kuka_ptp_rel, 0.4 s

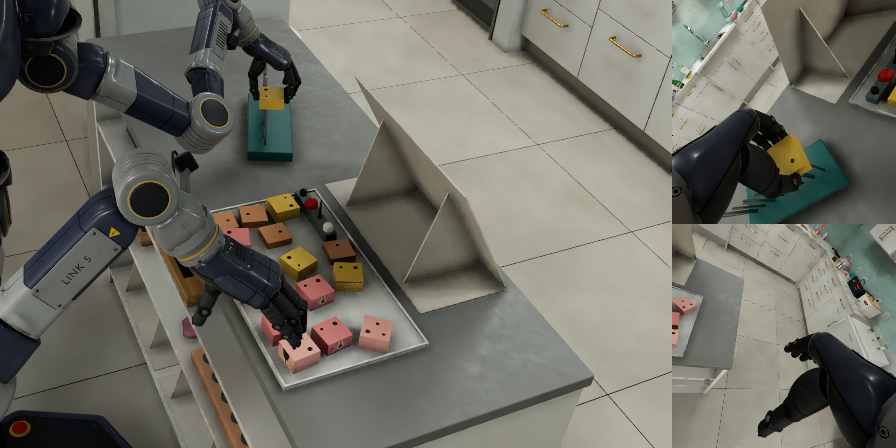R joints 71 90 -47 96 80 -98 20, 468 -363 361, 0 0 -100, 100 0 0, 96, tips 15 -12 123, 21 106 124, 4 106 125, -13 107 122, -28 104 102. L joints 15 63 63 85 -20 -103 -73, 457 527 148, 1 1 -100, -100 -4 -1, 47, tips 15 -16 125, 21 -78 125, 4 -78 126, -12 -78 122, -28 -75 109. Torso joints 611. Base. Camera 505 -1142 1151, 6 78 -63, 100 0 9

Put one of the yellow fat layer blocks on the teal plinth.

R: PTP_REL {A1 -0.10, A2 0.06, A3 -0.04, A4 -0.05, A5 -0.03, A6 0.00, A7 0.06}
L: PTP_REL {A1 -0.68, A2 -3.04, A3 1.69, A4 -0.59, A5 2.16, A6 2.82, A7 -0.72}
L: GRIP(32.1)
